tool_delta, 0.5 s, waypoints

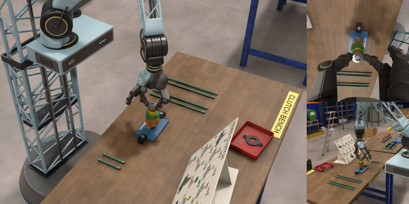R 13 1112 1300, -2 100 0, -90 -1 45, 26, tips 0 -26 176, 30 95 176, 0 24 178, -30 94 176. Base. Camera 1256, 1 65 76, 100 -1 0

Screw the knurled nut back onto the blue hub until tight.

R498500500499499565485t500522491i500500500m500470487r500500500 B500500500
